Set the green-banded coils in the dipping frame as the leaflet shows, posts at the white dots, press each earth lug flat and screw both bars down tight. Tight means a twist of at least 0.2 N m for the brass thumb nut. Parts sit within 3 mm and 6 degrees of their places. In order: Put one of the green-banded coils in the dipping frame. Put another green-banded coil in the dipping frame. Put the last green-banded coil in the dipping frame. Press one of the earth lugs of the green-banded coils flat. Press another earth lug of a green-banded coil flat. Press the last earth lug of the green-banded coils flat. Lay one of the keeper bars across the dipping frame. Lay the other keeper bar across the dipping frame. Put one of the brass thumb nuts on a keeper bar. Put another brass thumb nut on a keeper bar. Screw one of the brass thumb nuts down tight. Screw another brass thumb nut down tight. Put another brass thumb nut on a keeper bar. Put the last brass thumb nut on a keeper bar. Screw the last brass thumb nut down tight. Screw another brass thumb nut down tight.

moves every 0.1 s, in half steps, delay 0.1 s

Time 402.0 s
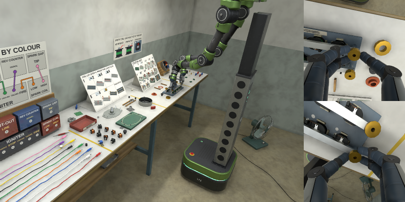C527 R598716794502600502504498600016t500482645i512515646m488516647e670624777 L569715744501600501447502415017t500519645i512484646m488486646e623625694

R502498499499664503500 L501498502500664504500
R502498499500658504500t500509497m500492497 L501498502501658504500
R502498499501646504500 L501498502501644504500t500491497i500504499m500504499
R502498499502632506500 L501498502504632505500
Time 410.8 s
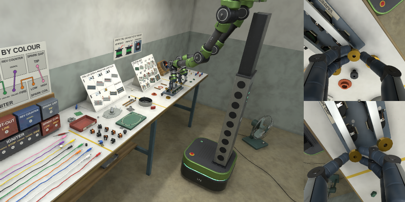C527 R599716794500600501443499582017t500482645i512516646m488516647e660620779 L569716744501600501510501400017t500519646i512485646m488485646e616622700

R499498498498664501500 L498498501498664505500
R499498498499664503500 L499498503500666504500
R500498500499662503500 L499498503500666504500
R500498500501662502500 L499498503501666504500
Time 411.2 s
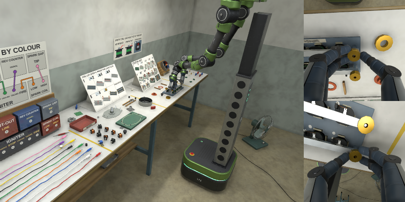C527 R598716794501600501527499596017t500482645i512517646m488516647e674625776 L569716744502600501430502428017t500519646i512484647m488485646e625626691

R500498500501656502500 L499498503502658506500
R500498500501642504500 L500498504502644506500
R500498500501630504500 L501498504502632506500
R501498502501614504500 L500496504504616505500
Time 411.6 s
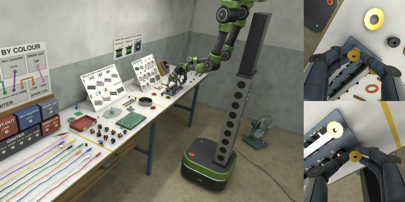C527 R598716794502600500590498544017t500482645i512517646m488516647e687628769 L569716744502600499400502505017t500518645i512484647m488485646e633629679

R501498502501600504500 L500496504504602505500
R500498500501574504500 L500496504504576505500
hold
hold
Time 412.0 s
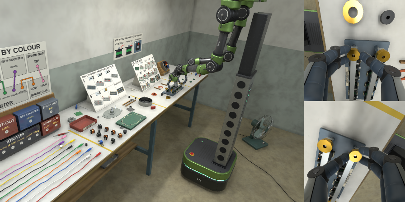C527 R598716794501600500599499489017t500482645i512517646m488516647e691629766 L569716745501600499419501559017t500518645i512483647m488484646e636629674

R502498499501508502500
L501498502
Ri500494498
Li500508497
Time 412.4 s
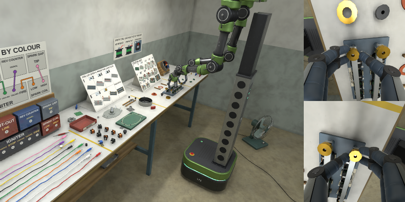C527 R598716794500600500598500480017t500483645i512517646m488516647e692629766 L569716745500600500425500566017t500517645i512482647m488484646e636629673

hold
Rt500504499i500497499m500497499 Lt500496499i500503499m500503499
R502498499500498500500t500499500i500501500m500501500 Lt500501500i500499500m500499500
R502498499499480498500t500498500i500502500m500502500 L502496499500480500500t500502500i500498500m500498500
R504498499499452498500t500497500i500503500m500503500 L502496499500452500500t500503500i500497500m500497500
R502496499499424498500t500497500i500504500m500504500 L502496499500424500500t500504500i500497500m500496500
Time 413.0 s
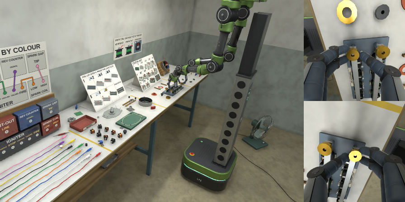C527 R598716794500600500598500482020t500481645i512518646m488517647e692629766 L569715745500600500424500565020t500518646i512481647m488482647e636629673

R502496499500398500500t500494500i500506500m500508500 L501498497500398500500t500507500i500493500m500493500
R499496498499376503500t500494500 L499498498500376500500i500495500
R499498498499362503500t500496500i500504500 L497496499501362502500t500504500
R497496497497354503500 L496496500500354504500t500502500
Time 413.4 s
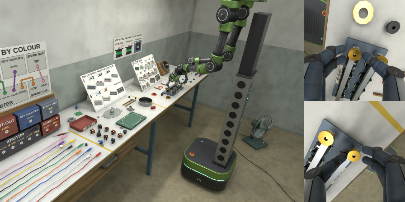C527 R599715794502600501593498537033t500474645i512524646m488525647e687628769 L569715744502600500401502514034t500526646i512475647m488475647e633629678

R499498496497352503500 L497496499499352503500
R501496497496350501500 L499496498499350503500
R502498499498350501500 L501496497498350501500
R504496499497350499500 L503496497497350499500
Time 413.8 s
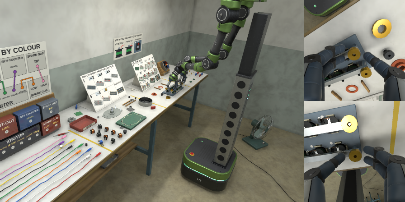C527 R598716794500600501548499588035t500473645i512526646m488526647e679627773 L569715745500600501415501448036t500527646i512474647m488474647e628627686

R504496499497350499500 L503498497497350499500
R506496498499350496500 L505498496497350497500
R504498499499350496500 L506498498499350496500
R504498500500350496500 L506496498499350496500
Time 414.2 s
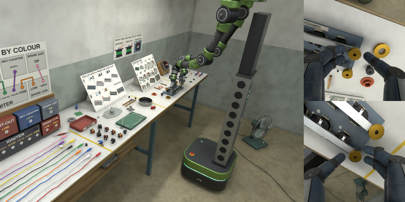C527 R598715794499600500471499596035t500473645i512526646m488526647e665622779 L569715745499600501478501402036t500527646i512474647m488474647e620623697

R504496500501350497500 L506496498499350496500
R506496500501350497500 L504496499499350498500
R504496500501350497500 L504496499499350498500
R504498500501350497500 L504496499501350497500
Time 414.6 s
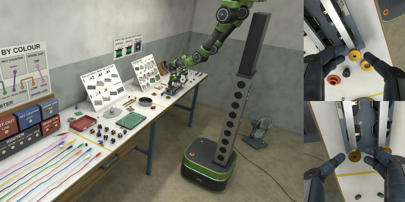C527 R598715794499600500411499545035t500473645i512526646m488526647e656618778 L569715745499600500555501416036t500527646i512474647m488474647e612620701

R503498501501350497500 L504498499501350497500
R503500501501352497500 L504500499501352497500
R504500500501382497500 L503500501501382497500
R504498500502426499500 L504500499501426497500
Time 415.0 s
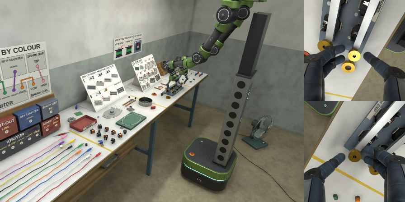C527 R599716794500600499409500459035t500473645i512526646m488526647e659621772 L569715745499600499600501491036t500527646i512474647m488474647e612622694

hold
hold
R500500500
hold
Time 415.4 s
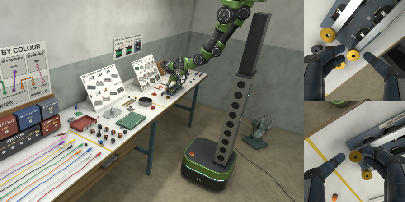C527 R599715794501600500420500439035t500473645i512526646m488526647e661622771 L569715745500600500599500513036t500527646i512474647m488474647e612623693

Rt500501500i500499500m500498500 Lt500498500i500503500m500502500
Rt500505500i500495500m500495500 Lt500495500i500506500m500505500
R502498499500502500500m500495500 Lt500495500i500506500m500505500
Rt500505500i500495500m500495500 L502498499500502500500t500495500i500506500m500505500
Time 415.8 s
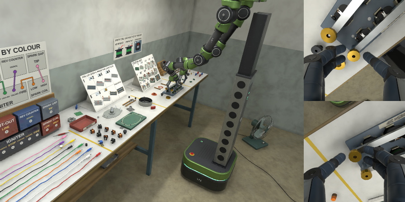C527 R599716794500600500421500439032t500475645i512525646m488524647e661622771 L569715745500600500599500514032t500525646i512476647m488476647e613623692

Rt500505500i500495500m500495500 Lt500495500i500506500m500505500
R502498499500502500500t500505500i500495500m500495500 Lt500495500i500506500m500505500
Rt500505500i500495500m500495500 L502498499500504500500t500495500i500506499m500505500
R502498499500518500500t500499500i500495500m500498500 L502498499500518500500t500499499i500502499m500501499
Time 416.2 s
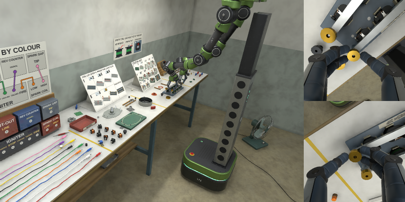C527 R599716794501600500420500440020t500481646i512518646m488518647e661622771 L569715745500600500599500513020t500519646i512483647m488482647e612623693

R502500499500540500500t500503499i500499499m500498499 L504498499500540500500t500496498i500504498m500503498
R502500499500574500500t500506498i500497499m500495498 L502500499500574500500t500492497i500506498m500505498
R504500499500606500500t500508497i500497498m500495498 L502500499500606500500t500490497i500508497m500507498
R503498497502630499500i500497499 L501498497500630500500t500491497
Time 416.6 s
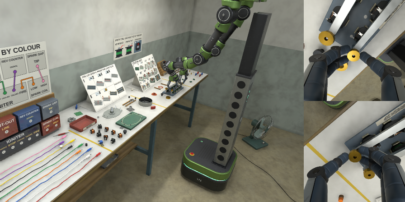C527 R599716794500600500411500454018t500481646i512517646m488517647e659620772 L569716744500600500600500496018t500518645i512484647m488483646e611622695

R503498497502642499500t500508498i500496499m500494499 L501498497500642500500
R501498497500646500500t500508498i500495499m500493498 L501498497500646500500
R501498497500648500500t500509497 L499498498498648501500m500505499
R501498497498648501500 L499498498498648501500
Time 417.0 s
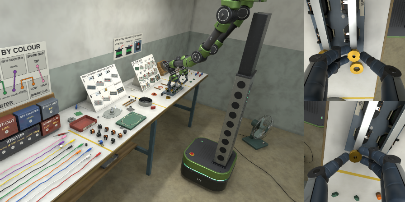C527 R599716794500600501403500523017t500482645i512516646m488517647e655618777 L569716744500600501573501432017t500518645i512485647m488484646e610620701

R501498497497648499500 L497498499498650501500
R501498497498648501500 L497498499499650503500
R499498498498650501500 L497498499499650503500
R499498498498650501500 L498498501499650503500
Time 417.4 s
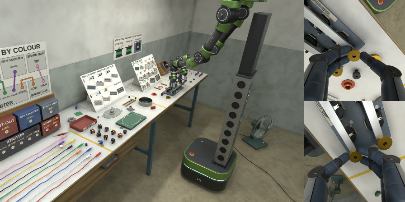C527 R599716794500600501448499586017t500483645i512516646m488517647e661620779 L569716744501600501503501400017t500518645i512485647m488485646e616622700

R502498499498650501500m500491497 L498498501499650503500
R504498499498650501500 L502498499499650503500i500509497m500501499
R506498500500650500500i500500499m500489496 L504498499501650502500
R506498498501650502500 L504498499501650502500
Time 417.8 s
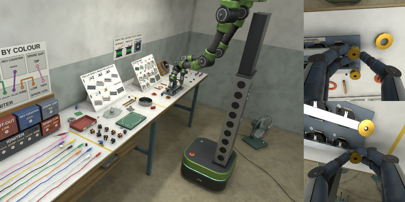C527 R597716794501600501525499597016t500483645i512513646m488519647e673625776 L568716745501600500430501428016t500518645i512482647m488487646e625626691

R506498498501648502500 L504498499501650504500
R507498497501642502500 L504498499501642504500
R506498498501634502500 L502498499503634503500
R506500498503622501500 L502498499503622501500
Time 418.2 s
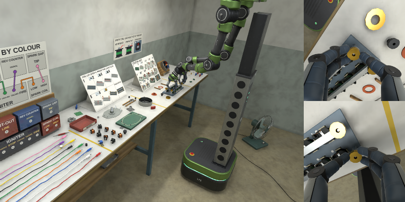C527 R598716794502600500587498550016t500483645i512515645m488518647e686628770 L569716745501600499400501499016t500518645i512483647m488486645e633629680

R502500499503606503500i500496499m500493498 L501498502505606502500
R500500500503584503500 L500498500505584502500
R500500500503554503500 L500498500505554502500
hold
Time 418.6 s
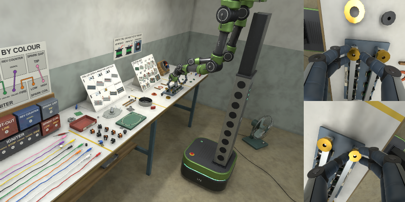C527 R598716794502600499600498492017t500482645i512516646m488516646e691629767 L569716745501600499417501556017t500518645i512483647m488485646e636629674

L500498500
hold
hold
Li500512496
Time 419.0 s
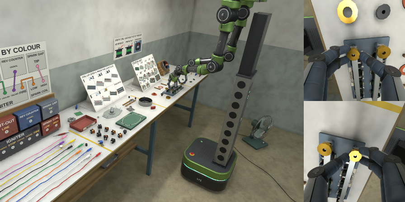C527 R598716794501600500598499480016t500482645i512516646m488516646e692629766 L569716745500600500424500565017t500518645i512482647m488484646e636629673

Rt500506498i500497499m500496499 Lt500495499i500508498m500502500
R501498497t500501500i500499500m500499500 L497498499t500499500i500502500m500501500
R502498495500490500500t500499500i500501500m500501500 L497498497500492500500t500501500i500499500m500499500
R502498495500464500500t500498500i500503500m500502500 L498498494500464500500t500502500i500498500m500498500
R502498495500434500500t500497500i500504500m500504500 L500498494498434501500t500504499i500497499m500497499
R503498497500408500500t500495500i500505500m500507500 L502498495498408501500t500506500i500494500m500495500
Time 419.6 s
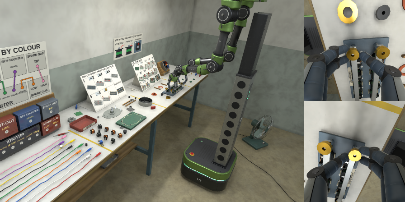C527 R598716794501600500599499485020t500480646i512518646m488517647e692629766 L569715745500600500421500562021t500519645i512480648m488482646e636629674

R503498497498386501500t500493500i500506500m500507500 L501498497501386502500t500507500i500494499m500492500
R501498497497378503500t500495500 L501498497501378502500m500494500
R497498499498406505500m500503500 L498498501501406504500m500497500
L498498501500444504500
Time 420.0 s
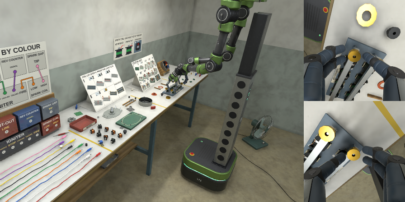C527 R599716793502600501589498545034t500473646i512525646m488524647e687628769 L569716744501600500400501505035t500526645i512474647m488475646e633629678

R497498499499476503500 L500498500499476503500
hold
hold
R502498499 L502498499i500501500
